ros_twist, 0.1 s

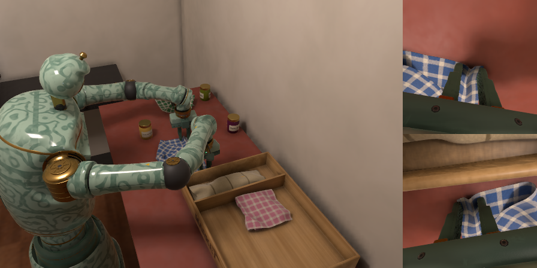R 585 -125 13, 1 -1 -100, -99 -12 -1, 25. L 578 105 13, 0 -1 -100, 100 -9 1, 24. Base. Camera 239 -1020 906, 28 75 -60, 93 -35 -1

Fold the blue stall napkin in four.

right_twist: {linear: {x: -0.007, y: -0.003, z: 0.000}, angular: {x: -0.02, y: 0.02, z: 0.04}}
right_gripper: {position: 0.022}
left_twist: {linear: {x: -0.006, y: -0.001, z: 0.000}, angular: {x: 0.00, y: 0.00, z: 0.00}}
left_gripper: {position: 0.021}
cmd_vel: {linear: {x: 0.000, y: 0.000}, angular: {z: 0.00}}
